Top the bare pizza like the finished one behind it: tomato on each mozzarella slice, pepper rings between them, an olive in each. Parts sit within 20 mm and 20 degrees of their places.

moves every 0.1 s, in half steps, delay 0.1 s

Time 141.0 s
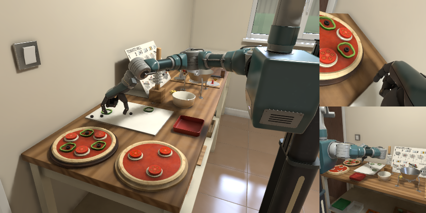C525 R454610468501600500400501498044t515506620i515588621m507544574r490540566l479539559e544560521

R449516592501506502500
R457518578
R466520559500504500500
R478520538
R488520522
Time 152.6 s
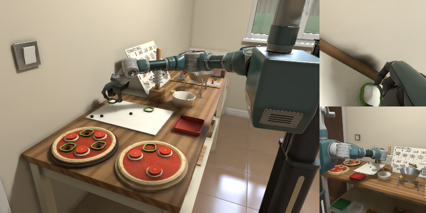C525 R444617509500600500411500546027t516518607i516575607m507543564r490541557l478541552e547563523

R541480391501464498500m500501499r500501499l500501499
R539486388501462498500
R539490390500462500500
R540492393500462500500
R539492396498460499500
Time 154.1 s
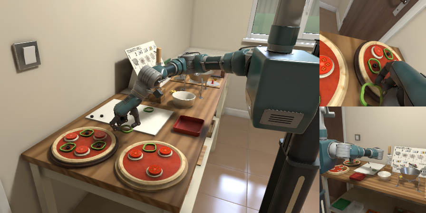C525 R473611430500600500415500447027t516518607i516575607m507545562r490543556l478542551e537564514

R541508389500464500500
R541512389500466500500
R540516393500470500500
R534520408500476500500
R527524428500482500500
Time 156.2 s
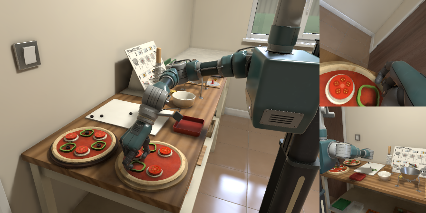C525 R487617392500600500443500418032t516515609i516579609m507545563r490542556l478542551e523568492

R505468584500518500500m500499507r500499506l501498505
R506476603500524500500i500503503m500500505l501499503
R506482613500528500500t500500501r500500504l500500503
R506488613500530500500m500501502l500500502
R504492613500532500500t501499500r500500502
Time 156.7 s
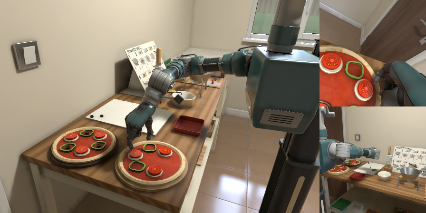C525 R488610414500600500429499429042t515508620i515587621m507543573r490541564l478540557e533565510

R504494613500534500500l501499502
R506496613502534499500t500499500
R506498613502534499500
R506500613500536500500
R506502613500536500500
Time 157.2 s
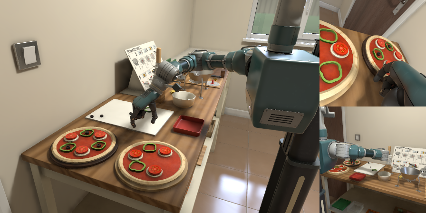C525 R489608444500600500412500453044t515507620i515587621m507544574r490540566l479539559e552562527

R505502615502536501500
R506504613502534501500
R506508613501534498500
R506510613501532498500
R504512611500530500500
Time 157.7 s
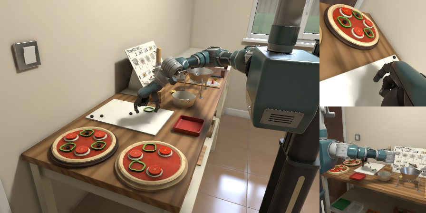C525 R490609474500600500401500483044t515507620i515587621m507544574r490541566l479539559e573559537

R505516607502526501500
R505518592502522501500
R504520571502516501500
R503522546500510500500
R501522527500506500500
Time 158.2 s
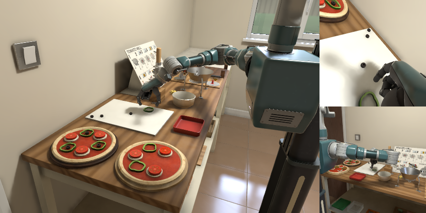C525 R491614500500600500400500505044t515507620i515587621m507544574r490541566l479539559e587556541

R501518511
R502512501502502501500
R501506498
hold
hold
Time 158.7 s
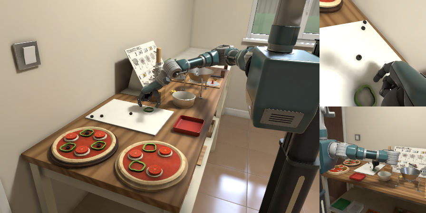C525 R491618504500600500400500508044t515507620i515587621m507544574r490541566l479539559e588557541

hold
R502516494500506500500t500504494i500495492
R502532494500510500500t500505492
R501532496500512500500t500505492i500496492
R501518498499510502500t501504493i501496493
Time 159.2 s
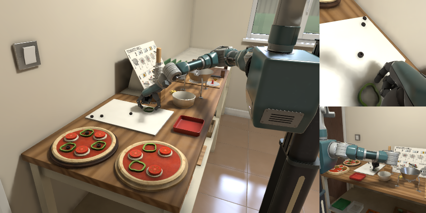C525 R491623504500600500401500513037t515511614i515582614m507544574r490541566l479539559e587559540

R503508497t501505494i501495494
R503504497t501505495i501495496
Ri500496499
Ri500499500
Rt500501500i500497499l500500499
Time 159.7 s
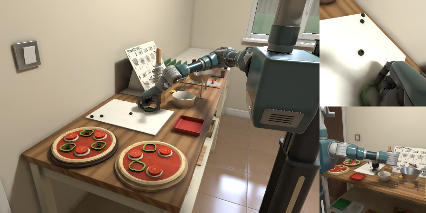C525 R491624504500600500401500516029t516517607i516577608m507544574r490541566l479539559e587560540

Rt500503501i501496499m500500497r500500497l500500498
Rl501500497
Rt500504499i501495499m500500497
Rm500500497r500500497l501501497
Rt500504498m500500497
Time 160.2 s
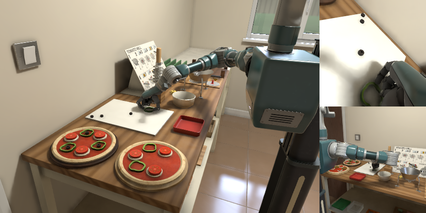C525 R491624504499600500401499516028t516517607i517576607m507544571r490540563l479539557e587560540

Rm500500497r500500497
Rm500500497r499501498l500501498
R501494498
R501486496
R503474490i500495499m500500499r500501499l500500499
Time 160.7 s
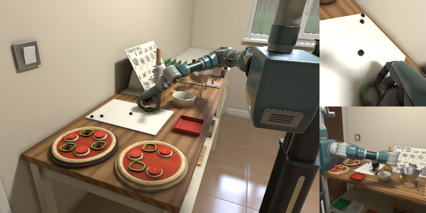C525 R491624504500600500401500516026t516519607i517576607m507544566r490541559l479541554e587560540

R505466483t500504499i500494499m500500498r500501498l500501499e498486501
R511464459500498500500
R513464433500496500500
R518470407501496498500m500501498r500501498l500500499
R521476394500494498500
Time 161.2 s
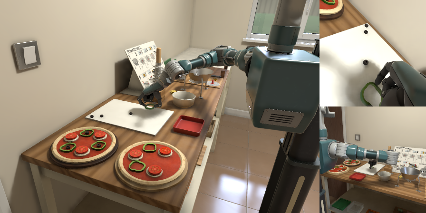C525 R493616494500600500401500515026t516519607i516576608m507544565r490542558l478542552e585558540

R523482388500494500500
R523484388500494500500
R523488386500492500500
R523492386500492500500e420520465
R524494384500492500500
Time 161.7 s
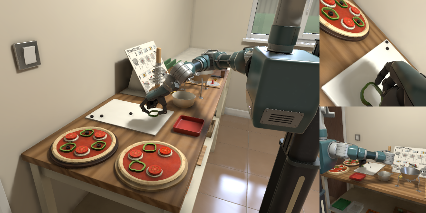C525 R499612465500600500400500509027t516519607i516576608m507545563r490543556l478541552e569563535

R524494384500492500500
R525498387500492500500
R525500387500492500500
R523502386500494500500
R524504384501494498500
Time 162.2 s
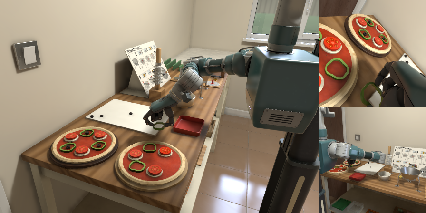C525 R505611437499600500400499502027t516519607i516576608m507545563r490543556l478541552e546570520

R524506384498492499500e416492402
R525508387498492499500e416460402
R524510391500494500500e422448395
R523516394500496500500e439472391
R519522410500496500500e456476406
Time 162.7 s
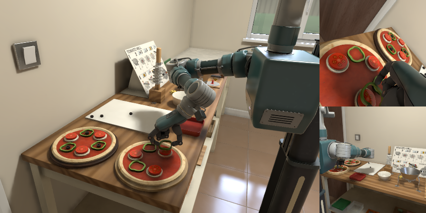C525 R510613408500600500400500496027t516519607i516576608m507545563r490543556l478541552e524567494

R516526432500496500500e472486431
R508528463
R504530486
R501524498
R502514501
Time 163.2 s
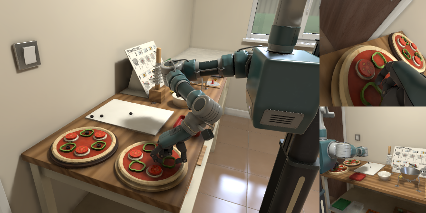C525 R513620396500600500400500495027t516519607i516576608m507545563r490543556l478541552e517565478

R502506499
hold
hold
R500498498t500502500i501497499
R500494498t500499500i500499500
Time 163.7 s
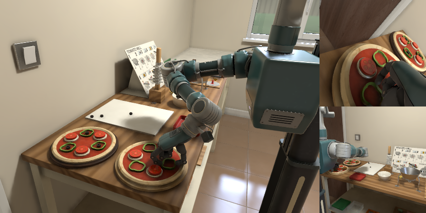C525 R513621396500600500400500495027t516519607i516576608m507545563r490543556l478541552e517566478

R500488498t499499500i500501500
R502482499t499498500i499502500
R502476499t499498501i499503500
R502470499t500497502i499503502m500500501r500500501
R502470499t500496503i499504504m500499505r500498504l500499504
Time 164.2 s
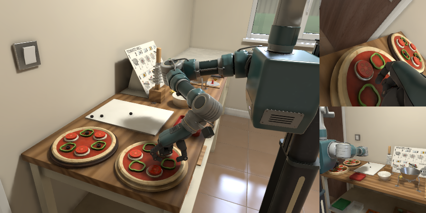C525 R513617396500600500400500495030t515516607i516578608m507545563r490543556l478541552e517564478

R502474499t500497504m500498507r500499503l500499503
Rt500498502m500498508r500498507l501497504
R501494498t500499501m500500506l501498503
Rm500500504l501499503
Rr500500502
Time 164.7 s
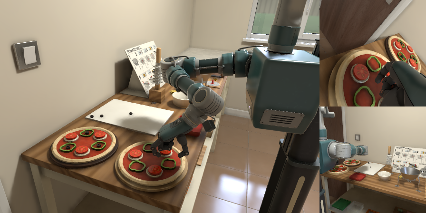C525 R513613396500600500400500494035t515513611i515581612m507543572r490540564l479539557e516561478

Rt501503496i501497496m500500502r500500502l500501503
R502496499t501509496i501492496l500500502
R499490502t502512496i502488496
R495484513500502500500t500507499i500498500
R488484530t500503499i500498499m500500498r500500499l500500499
R478484552500504500500t499497500i500498500m499500500r499500500l501500500e518488558
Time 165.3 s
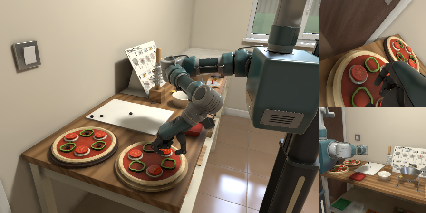C525 R512611397500600500400500495020t517523607i517572608m507543575r490540566l479539559e517560479

R469486571500508500500t501500500i501495500r500500501e527490579
R460490589500510500500t501501500m500500501r500500501l500500501
R456492598500510500500t501504500i500498500
R455494604500512500500t500501499i500498499
R455496604502514500500t500503499i501496498m500500498r500500498l500501498
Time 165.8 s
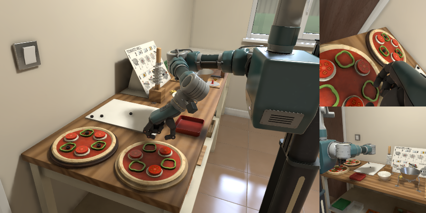C525 R503608417500600500400500502018t517523607i517569608m506543574r490540566l479539560e525556500

R453500602502516500500t500501500i500499500m499500500r500500499l501500500
R453500602500516500500t500501500i500498500m500500499l501500499
R455502604500516500500i499502501m500500501r500500501l500500501
R455504604502514501500
R453506602502514501500
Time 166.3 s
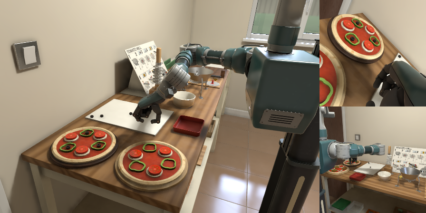C525 R491608444501600500401501515015t517525606i517566607m506543574r490540565l479539559e541553520

R453508602499516502500
R455512602499516502500
R455516602502514501500
R456518600502512501500
R457522594500510500500
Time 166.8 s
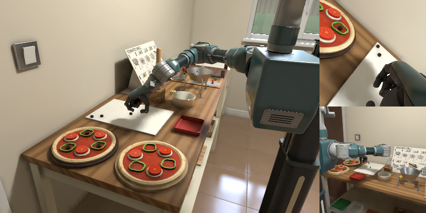C525 R479611471500600500404500528015t517525606i517568608m506543574r490540566l478539560e554553530

R465528580500510500500
R474530561
R484530537501504502500
R491526518501504502500
R498520506
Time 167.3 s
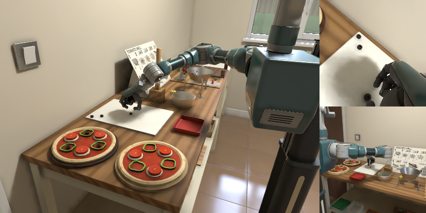C525 R470618490500600500406500535015t517525606i517568608m506543574r490540566l478539560e559555532

R500512500
hold
R501500496
hold
hold
R502506499t500502500i500497500
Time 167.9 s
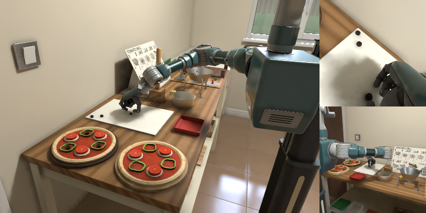C525 R470622491500600500407500536015t517525606i517568608m506543574r490540566l478539560e558556532

R502512499t501505500i501495500
R502512499
R501506496i500495500
R501504496t500502500i500495500
Ri501495500
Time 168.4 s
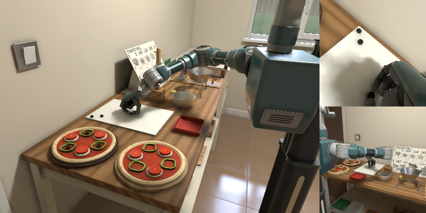C525 R470624492500600500407500536008t518530606i518563608m506543574r490540566l478539560e558557532

R501502498t500502500i501495500
Rt500503500i501495500
Rt500504500i500495500
Rt500501500i500498499
Rt500503498i500496497m500500497r500500497l501500498
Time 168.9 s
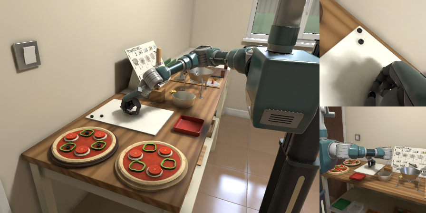C525 R470624491500600500407500536004t518532607i519558609m506543574r490540566l478539560e558557532

Rt500503498i501495496
Rt500505498i501494497m500500497r500500497l501501497
R502498499m500500497r500500497l501500497
R502492499m500500497r500500497
R503486497m500500497r500500497l500500498
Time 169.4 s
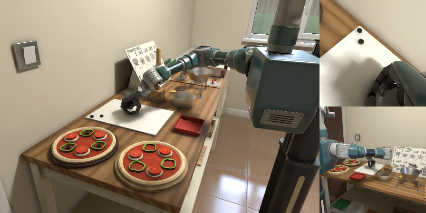C525 R470624491500600500407500536002t518533606i518558608m506543571r490540563l479540557e558557532

R503474490500498500500m500500497r500500497l500500498
R507464481500496500500
R515458458500492500500m500500497r500501497l500501498
R523460434500490500500
R532466407500484500500m500500497l500501498
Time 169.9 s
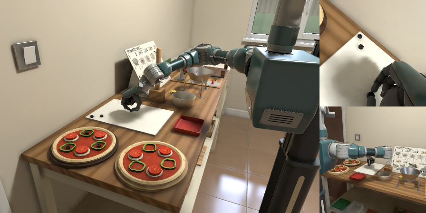C525 R471618488500600500406500533002t518533607i518557608m506543566r490540559l479540554e558555532

R538474394500480500500e471490484
R539482388500478500500m500501498r499501499l500501498
R539488388500478500500
R542494387501478498500
R542496387501476498500m500501500r500502499
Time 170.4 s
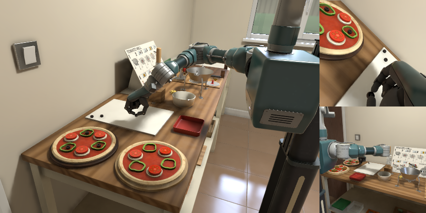C525 R480611462499600500401499516002t518533607i518557608m506544563r490542557l478542551e550553527

R540500386500476500500
R539504388500478500500
R539512388500480500500
R538516392498480499500
R532524407498484499500
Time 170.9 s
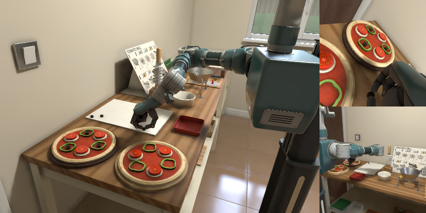C525 R490612433500600501400500496003t518533607i518557608m506545563r490543556l478542550e536556515

R526530430500490500500
R516532461500494500500
R506530485
R503524497
R501516498
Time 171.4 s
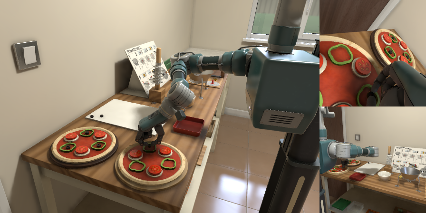C525 R495619418500600500401500487003t518533607i518557608m506545563r490543556l478542550e529562504

hold
R500502498
hold
hold
hold
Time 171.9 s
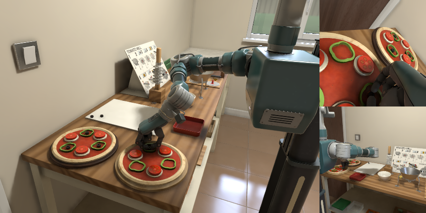C525 R495621418500600500401500487003t518534606i518557608m506545563r490543556l478542550e529563504

Rt500503499i501496498
R501498498t500501499i500499499
Rt500499500i500501500
R501496498t500498500i500502500
R502492499t500497501i500502500
R502486499t500495500i499507500m500499503r500498502l500499502
R503476497t500492501i499510500m500500506r500497504l500499503
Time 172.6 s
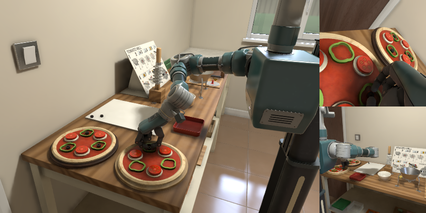C525 R495621418500600500401500487005t518532607i518559608m506545563r490543556l478542550e529563504

R498466499t500495500m500500506r500498507l501498506
R483460516502502501500m500500506r500500505l501499504
R465460540500506500500i500501499m500499505r500500503
R443468562500510500500m500499504r500500502l500500502
R431476577500514500500m500499503r500500502
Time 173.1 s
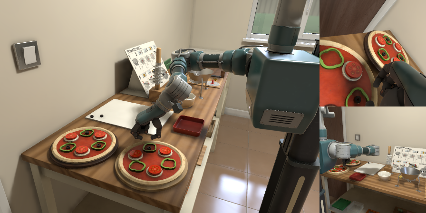C525 R492612422500600500401500489016t518525607i517568608m506544571r490541562l479540556e530558507

R423484583500516500500t499500499r500500502
R423490583500516500500r500500502l500500502
R423494583502516500500
R423496583502518500500
R423500583500518502500r500499501
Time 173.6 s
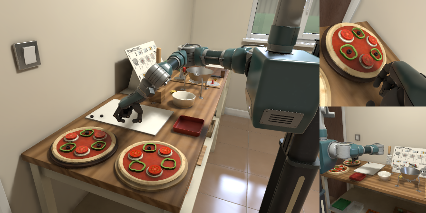C525 R472609444501600500400501503015t517526606i517568607m506543574r490541565l478540559e537553516

R422504585499518502500l501499501
R422510585500518500500
R423514581502518501500
R424518579501516502500
R429522577501514502500
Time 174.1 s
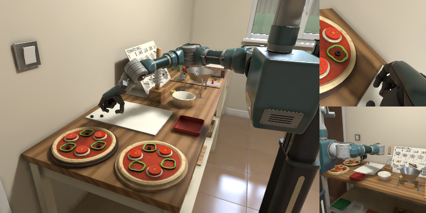C525 R451611466501600500402501519015t517525606i517568607m506543574r490540566l479539560e538553517

R439528567500512500500
R454532550500508500500
R472532530501506502500
R486528513501504502500
R497522503
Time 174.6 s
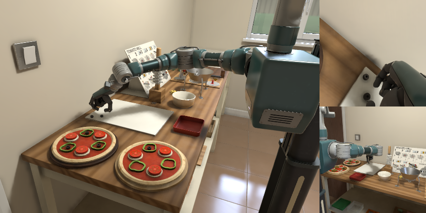C525 R437618482501600500404501528015t517525606i517568607m506543574r490540566l479539560e534557513

R500514500
hold
R501500496
hold
hold
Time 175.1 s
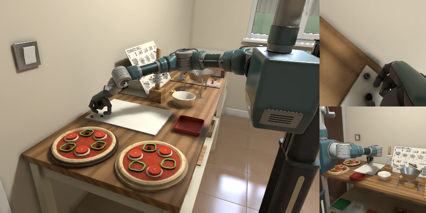C525 R436622483500600500404500529015t517525606i517568607m506543574r490540566l479539560e534558512

R502506499t501502500i500498500
R502512499t501505500i500496500
R502512499i500496500
Ri500495500
R503502497t500502500i501495500
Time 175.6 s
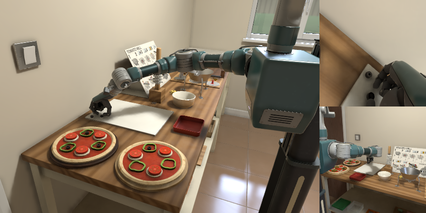C525 R436624483500600500404500529010t518529606i518565607m506543574r490540566l479539560e534559512

R503502497
R502502499t500502500i501495500
Rt500503500i500495500
hold
Rt500500499i500499500
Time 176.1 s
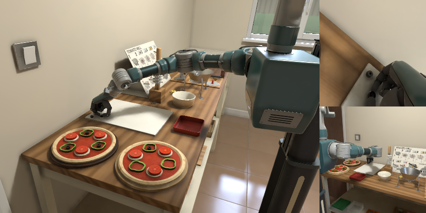C525 R436624483500600500404500529004t518532606i519559608m506543574r490540566l479539560e534560512

Rt500502498i500498498m500500498r500501498l500501498
Rt501504497i501496497m500500497r500500497l501500497
Rt501504498i501497498m500500497
Rt501504498i501495498m500500497r500500497l501500497
R501494496t500504498m500500497r500500497
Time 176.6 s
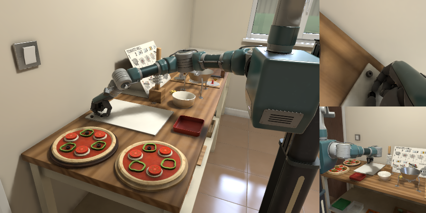C525 R436624483500600500404500529003t518533606i519558607m507543571r490540564l479539557e534560512

R503486497m500500497r500500497l500500497
R506472491m500500497r500500497l500500498
R511464482500498500500t500502499i501497499m500500497r500500497l500500498
R523460458500494500500t500501499i500498499r500501498l500501499
R538464433500490500500m500501499r499502499
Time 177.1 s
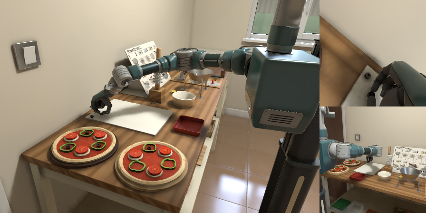C525 R437620481500600500404500528002t518533606i519558608m507543567r490540560l479539554e534558513

R549470414500488500500m500501501r499502500l500501501
R555476400500486500500r500501501
R558482395500486500500t500502499i501496499r500500501
R559486393500484500500
R558490395501482498500t500503499i501495498r500500499
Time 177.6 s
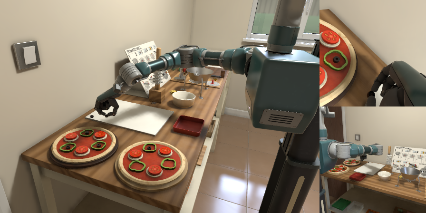C525 R449613460500600500402500518003t518533606i518558608m507544567r490541560l479540554e534555513

R558492395501482498500t500502499m500500499l500500499
R558494395500482500500i500497498
R560498396500482500500m500499500r500500501l501500500
R560500396500482500500
R559502393500482500500m500500502
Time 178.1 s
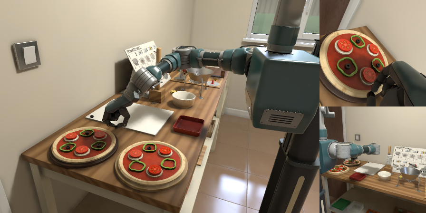C525 R464611433500600500400500502003t518533607i518557608m507544566r490541559l478541553e529555506

R559504393500482500500
R558508395501482498500
R558512397501484498500
R557516399500486500500
R549522414498490499500
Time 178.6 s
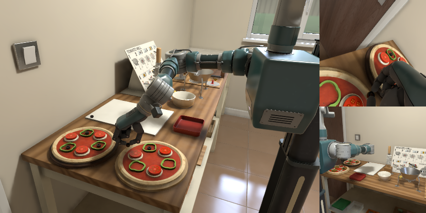C525 R479612407500600500401500487003t518533607i518558608m507544568r490541560l479540554e520557492

R538526433498492499500
R522530462
R510532484
R503524497
R502516499
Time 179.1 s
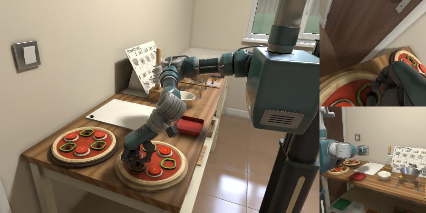C525 R487619392500600500402500481003t518533607i518558608m507544568r490541560l479540554e517562481

hold
R500502498502500500500
hold
hold
R500500500t499501499i500499499
